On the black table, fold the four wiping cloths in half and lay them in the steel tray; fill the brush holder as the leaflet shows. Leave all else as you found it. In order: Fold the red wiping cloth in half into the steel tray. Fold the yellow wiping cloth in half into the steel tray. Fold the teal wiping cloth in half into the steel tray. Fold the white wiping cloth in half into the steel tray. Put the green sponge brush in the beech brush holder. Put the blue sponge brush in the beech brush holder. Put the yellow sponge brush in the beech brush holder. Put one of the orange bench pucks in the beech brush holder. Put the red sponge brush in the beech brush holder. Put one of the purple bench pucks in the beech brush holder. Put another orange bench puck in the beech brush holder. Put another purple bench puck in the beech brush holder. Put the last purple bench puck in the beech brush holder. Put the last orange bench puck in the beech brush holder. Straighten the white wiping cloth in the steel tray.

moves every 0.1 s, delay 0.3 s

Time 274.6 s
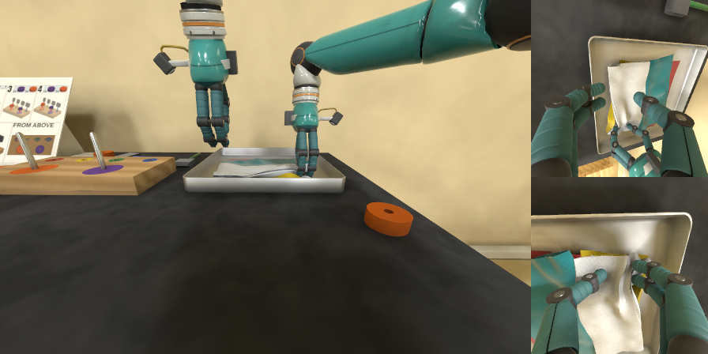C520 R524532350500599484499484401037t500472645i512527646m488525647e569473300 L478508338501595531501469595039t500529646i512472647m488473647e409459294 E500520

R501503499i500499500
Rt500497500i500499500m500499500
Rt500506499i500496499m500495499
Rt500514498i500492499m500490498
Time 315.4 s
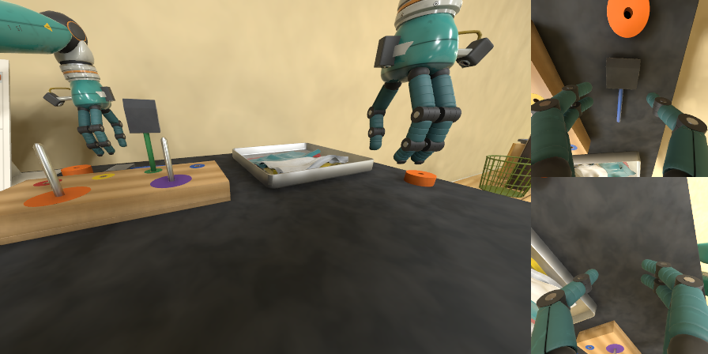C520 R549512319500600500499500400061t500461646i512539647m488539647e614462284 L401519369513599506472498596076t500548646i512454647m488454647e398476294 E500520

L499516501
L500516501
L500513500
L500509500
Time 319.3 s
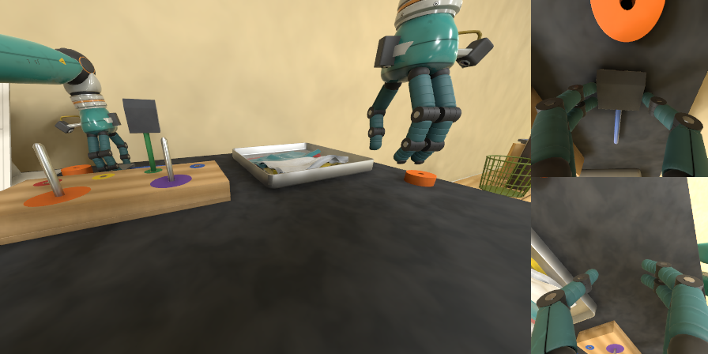C520 R549512319500600500499500400061t500461646i512539647m488539647e614462284 L400533371515599505472500596060t500540646i512462647m488462647e401480295 E500520

Lt500487497i500509498m500509498
Lt500481497i500513498m500513498
Lt500482497m500512498
Lt500482497i500513498m500513498
Li500514498m500514498
hold
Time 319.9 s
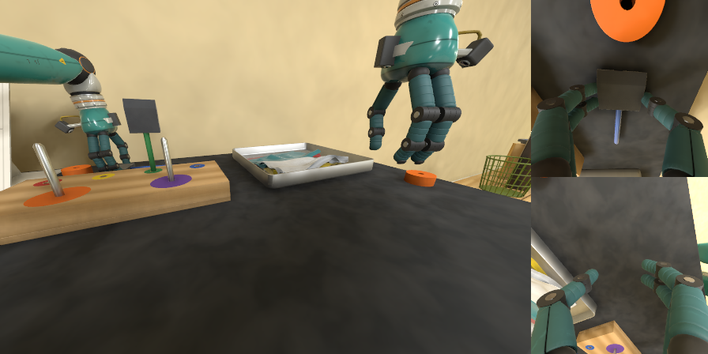C520 R549512319500600500499500400061t500461646i512539647m488539647e614462284 L400533371515599505472500596057t500538645i512464647m488464647e401480295 E500520

hold
L500492499
L501483499
L502474499501501501500
L504470498503503502500
L508470498505506503500
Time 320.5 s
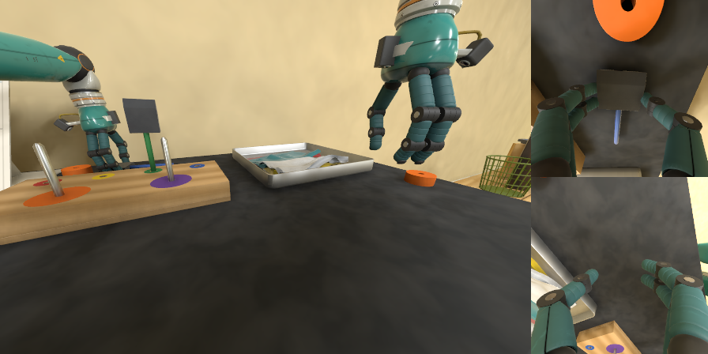C520 R549512319500600500499500400061t500461646i512539647m488539647e614462284 L400529371515599505472500596057t500538645i512464647m488464647e401479294 E500520

L510473498507508504500
L512475499508510505500
L513476499509511506500
L513476499510512506500
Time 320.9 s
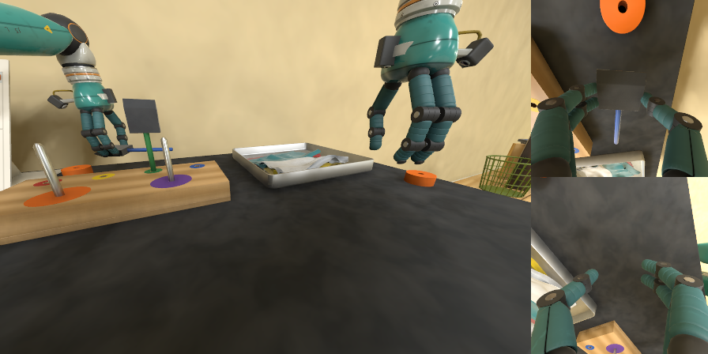C520 R549512319500600500499500400061t500461646i512539647m488539647e614462284 L403518370512599510479493597057t500538645i512464647m488464647e397476293 E500520

L513476499509512506500
L514478499509511507500
L515479498509510507500
L516481498509510508500
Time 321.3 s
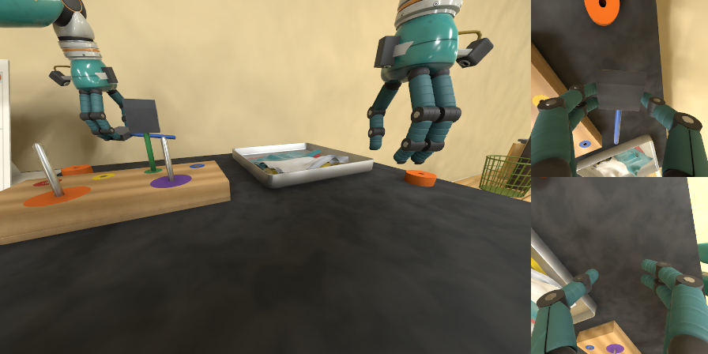C520 R549512319500600500499500400061t500461646i512539647m488539647e614462284 L408507370505597522497478597057t500538645i512464647m488464647e391475289 E500520

L516482498509510509500
L517483498508509510500
L518484498508509510500
L518484497508509510500
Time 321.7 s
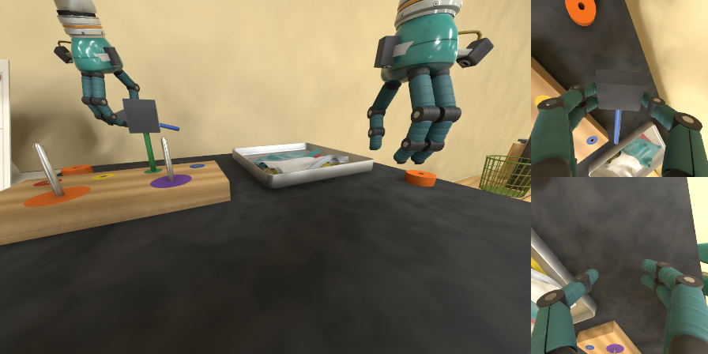C520 R549512319500600500499500400061t500461646i512539647m488539647e614462284 L415498369497593535515465593057t500538645i512464647m488464647e388472287 E500520

L517484497508509511500
L517484497509509511500
L518484497509509510500
L517485497508509510500
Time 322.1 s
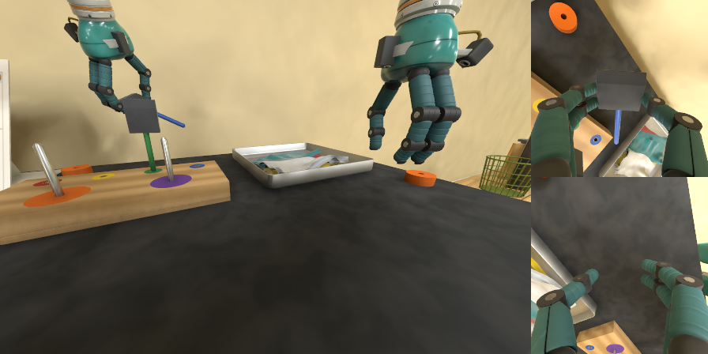C520 R549512319500600500499500400061t500461646i512539647m488539647e614462284 L422491368488587548534458584057t500538645i512464647m488464647e388470286 E500520

L517486497508508511500
L518487497508508511500
L518489496508507512500
L518492496507506513500
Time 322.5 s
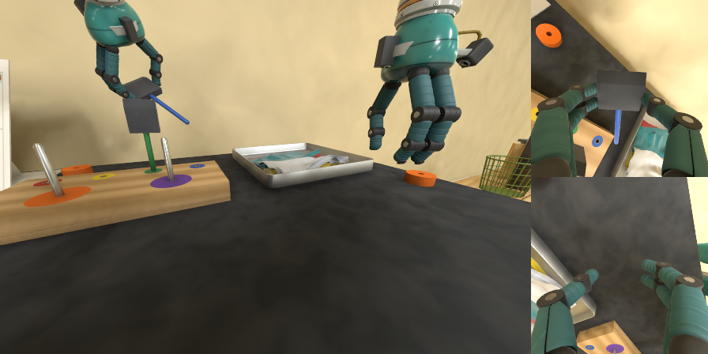C520 R549512319500600500499500400061t500461646i512539647m488539647e614462284 L431483367481576562554455571057t500538645i512464647m488464647e389467287 E500520

L518495495507506513500
L519496495507505513500
L518497494507504514500
L518498494507504514500e510490507
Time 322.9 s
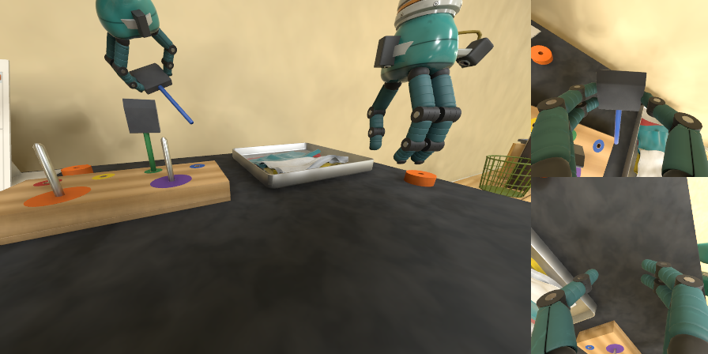C520 R549512319500600500499500400061t500461646i512539647m488539647e614462284 L438479365474564572569459560057t500538645i512464647m488464647e392466290 E500520

L519498494507505514500e510484506
L518497494507505514500e511483506
L518498494506504514500e512485507
L518500493506504514500e515486508
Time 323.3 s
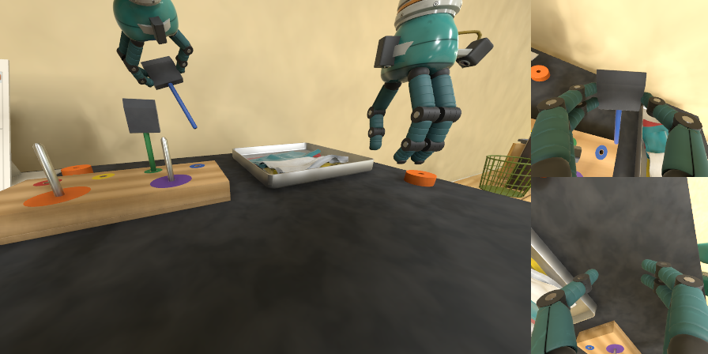C520 R549512319500600500499500400061t500461646i512539647m488539647e614462284 L445478363468551580579468553057t500538645i512464647m488464647e396464292 E500520

L518502492507504514500e517487508
L518506488507503515500e520489509
L518510484506502514500e524490510
L517516483505501512500e525491510
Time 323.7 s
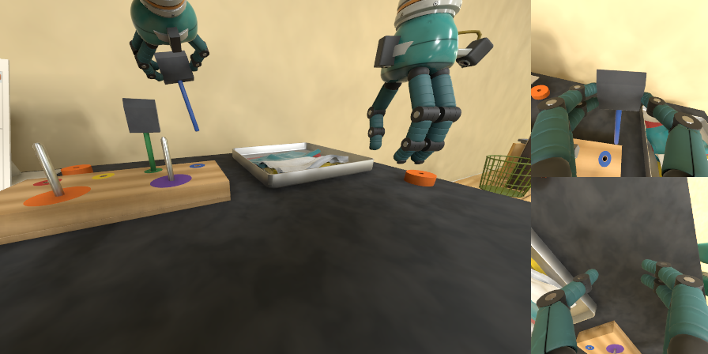C520 R549512319500600500499500400061t500461646i512539647m488539647e614462285 L454478360463534587588483544057t500538645i512464647m488464647e403456296 E500520

L514519484505500511500e527490510
L509518488504500508500e523486507
L504516492502500504500e518487504
L501507496e509490501
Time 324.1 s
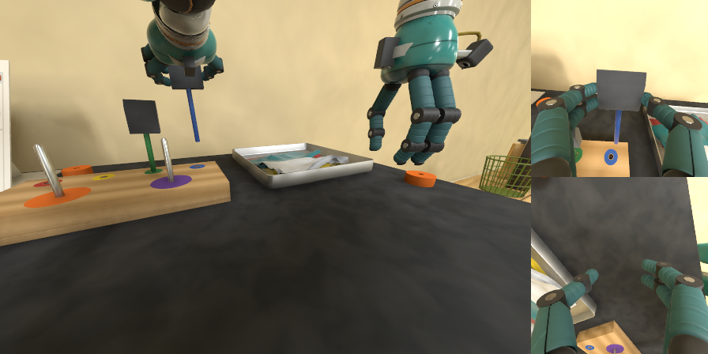C520 R549512319500600500499500400061t500461646i512539647m488539647e614462284 L461483354460520590591495541057t500538645i512464647m488464647e411453300 E500520

hold
L500500500499500500500
hold
L500500500
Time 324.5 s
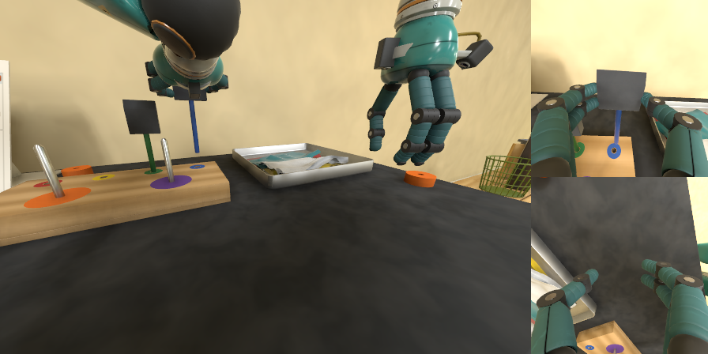C520 R549513319500600500499500400061t500461646i512539647m488539647e614462284 L462488351460515590591499541057t500538645i512464647m488464647e419448302 E500520

L499501500
L499504500e502496500
L499506499e505494500
L500507499e505497501
L500507499e505497501
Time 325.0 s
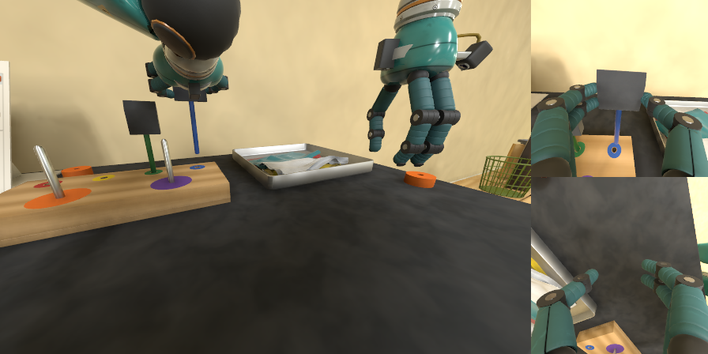C520 R549513319500600500499500400061t500461646i512539647m488539647e614462284 L462489351460516590591499541057t500538645i512464647m488464647e419449301 E500520

L499508499e505498501
L500506499e504499501
L499508498e506499501
L499506499e506495500
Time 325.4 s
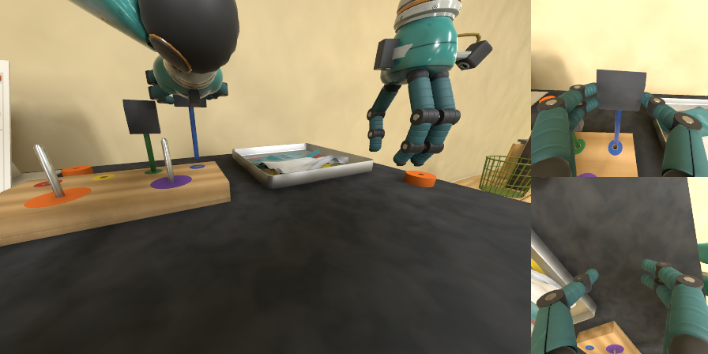C520 R549513319500600500499500400061t500461646i512539647m488539647e614462284 L462492350459516590591500541057t500538645i512464647m488464647e421447302 E500520

L500504500e506495500
L500502500
hold
hold
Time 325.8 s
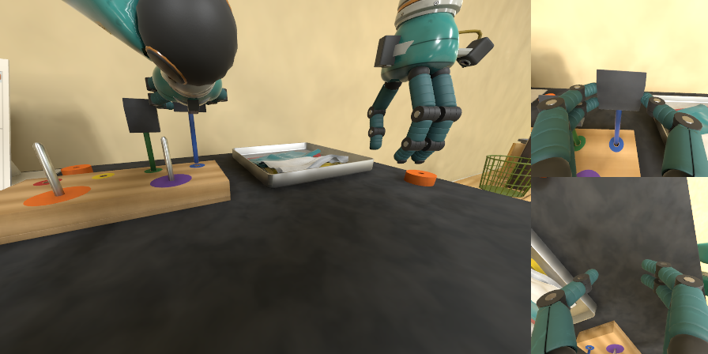C520 R549512319500600500499500400061t500461646i512539647m488539647e614461284 L462494350460516590591500541057t500538645i512464647m488464647e424445302 E500520

hold
hold
L500501500
L500502500e504497500
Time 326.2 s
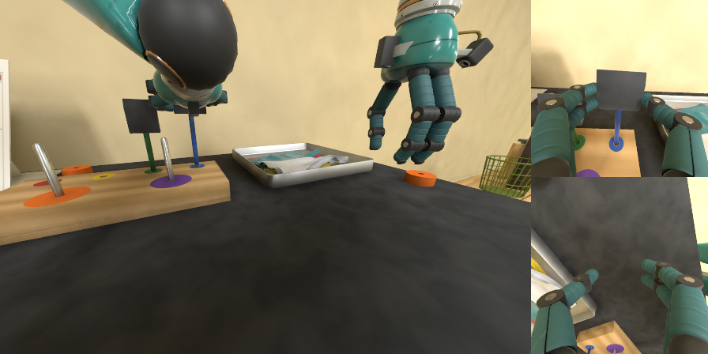C520 R549512319500600500499500400061t500461646i512539647m488539647e614462284 L462495350460516590591499541057t500538645i512464647m488464647e424444302 E500520

L500503500e506495500
L500503500e506495500
L500503501e506496500
L500503500e507494500
L500503500e508494499
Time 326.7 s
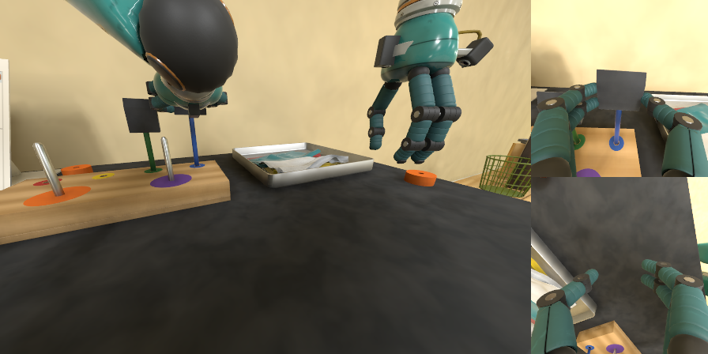C520 R549512319500600500499500400061t500461646i512539647m488539647e614462284 L462495350459516590591499541057t500538645i512464647m488464647e426443302 E500520

L500505500e507496500
L500507500e506500501
L499508500e506501501
L500505500e508497500
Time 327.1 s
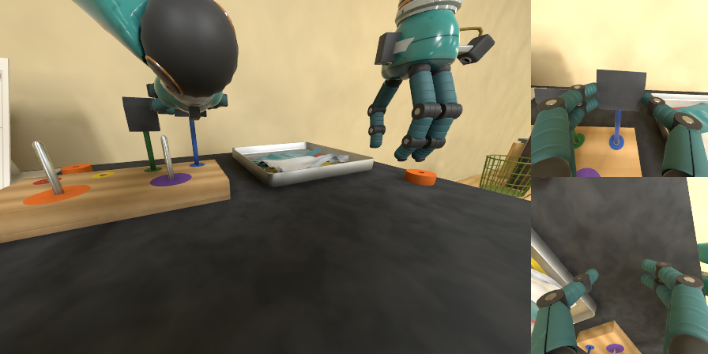C520 R551510314500600500499500400061t500461646i512539647m488539647e616460279 L464495344459515590591499541057t500538645i512464647m488464647e430439296 E500520

L500504500e508497500
L500506500e508497501
L500506500e508498500
L500504500e508497500
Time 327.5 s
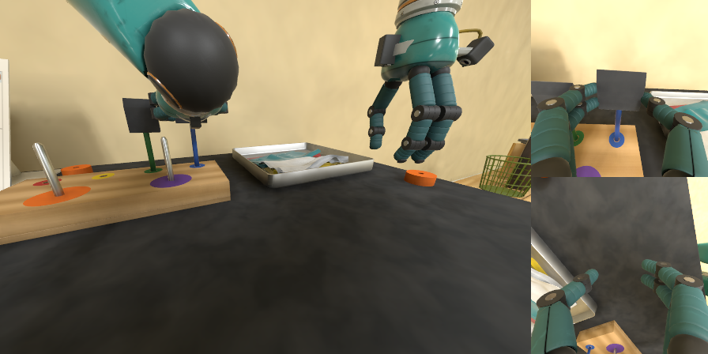C520 R549512319500600500499500400061t500461646i512539647m488539647e614462284 L462500350459516590591499541057t500538645i512464647m488464647e432440302 E500520

L499506500e508499500
L500506500e508498501
L500505500e509499500
L500505500e508499500
